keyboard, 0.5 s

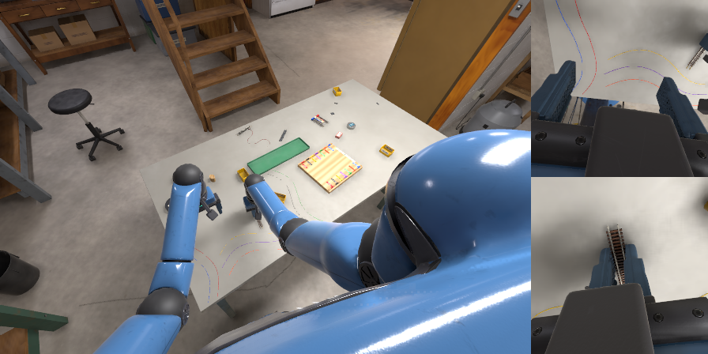R -40 928 501, 0 100 0, 94 0 33, 15. L -209 731 382, 0 100 0, 86 0 51, 94. Base. Camera 943, 0 80 60, 100 0 0

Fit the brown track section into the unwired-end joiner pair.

R> d3 r59 s2 q7 x6
